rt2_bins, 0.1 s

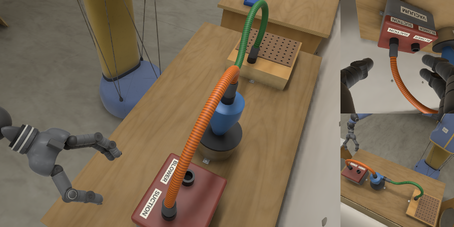R 993 -713 317, 60 49 -63, -62 79 2, 94, tips 0 -59 176, 15 58 178, -15 58 178. Base. Camera 1300 -775 904, -45 42 -79, 67 74 1

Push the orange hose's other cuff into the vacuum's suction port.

1 128 128 128 128 128 128 97 128 128 128 128 128 128 128 128 128 128 128 128
